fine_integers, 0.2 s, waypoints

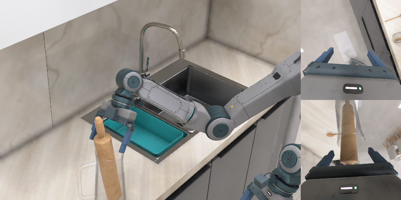R 790 -53 319, 34 49 -80, -76 65 7, 110. L 440 374 399, 41 15 -90, 34 -94 0, 110. Camera 785 1169 1342, -8 -81 -57, -100 8 3
78992,-5296,31853,-10423,23409,4369,11000,43972,37446,39878,-29449,-5181,-6713,11000

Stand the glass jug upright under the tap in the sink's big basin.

77513,-7278,35215,-10398,23368,4432,11000,43899,37412,39917,-29435,-5178,-6739,11000
